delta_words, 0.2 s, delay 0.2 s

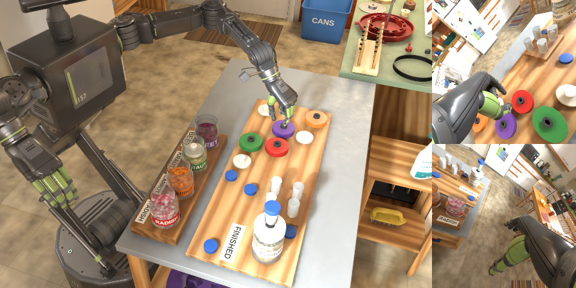R -366 710 632, 0 100 0, 83 0 -56, 96, tips 15 -12 123, 21 106 124, 4 106 125, -13 107 122, -28 104 102. L 201 861 1049, 0 100 -1, -74 1 67, 12, tips 15 -28 124, 15 -67 126, 7 -43 74, -10 -40 66, -22 -39 59. Base. Camera 991, 0 68 74, 100 0 0

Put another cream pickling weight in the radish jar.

R right 0 L right 89 down 21 away 33 cw 2t500500500i500500499m500500500r500500500l500500500 B500500500
